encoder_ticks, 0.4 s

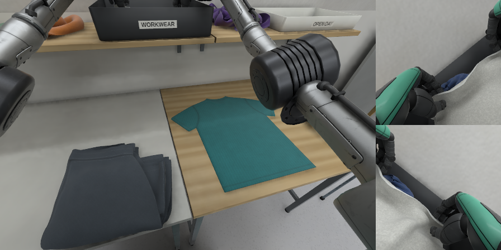R joints 99 4 -24 26 39 -40 -12, 844 -131 1193, 59 17 -79, 76 21 62, 16, tips 14 30 125, 21 61 125, 4 62 125, -13 61 121, -28 63 110. L joints 102 -1 -44 27 29 -40 19, 835 57 1200, 60 -9 -80, -79 12 -61, 11, tips 14 -33 125, 20 -59 125, 4 -60 125, -12 -58 121, -28 -60 109. Torso joints 227. Base. Head -12 36. Camera 149 -18 1281, 70 -17 -70, -20 -98 3
3172,2090,1778,2341,2493,1597,1913,16,14,30,125,21,61,125,4,62,125,-13,61,121,-28,63,110,3211,2031,1543,2351,2383,1591,2261,11,14,-33,125,20,-59,125,4,-60,125,-12,-58,121,-28,-60,109,227,0,0,2048,1912,2458

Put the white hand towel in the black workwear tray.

3185,2090,1779,2344,2488,1598,1920,27,15,24,125,21,69,125,4,69,125,-13,70,121,-28,72,110,3226,2027,1545,2345,2379,1596,2259,22,14,-27,124,21,-66,125,4,-67,125,-12,-67,121,-28,-69,109,227,0,0,2048,1913,2458
